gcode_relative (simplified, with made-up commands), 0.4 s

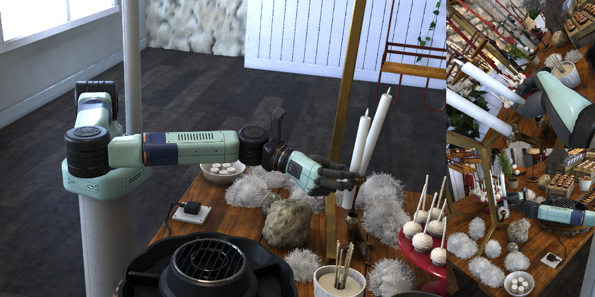R 147 772 225, -44 89 -14, 90 44 -1, 16, tips 15 31 125, 23 62 126, 6 62 125, -10 43 56, -22 42 51. Camera 1235 935 747, -84 -36 -41, -41 91 4

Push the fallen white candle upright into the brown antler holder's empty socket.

G91 G1 X-5.4 Y7.1 Z-12.2 A0.6 B1.6 C0.0 S1.8
